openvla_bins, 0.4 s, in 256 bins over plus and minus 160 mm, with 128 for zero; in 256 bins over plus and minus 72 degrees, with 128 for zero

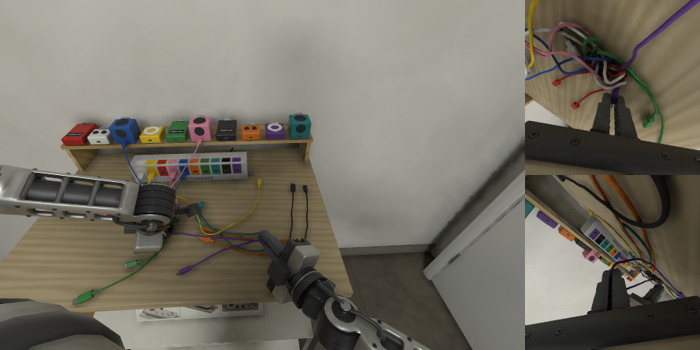R 6 137 503, -53 -43 73, -37 89 25, 2. L -280 145 553, -47 45 76, 15 89 -44, 8. Base. Head 25 42. Camera 505, 0 -74 -67

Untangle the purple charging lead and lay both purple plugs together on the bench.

145 129 127 128 132 132 0 147 121 136 128 132 132 0 128 128 134 128 128
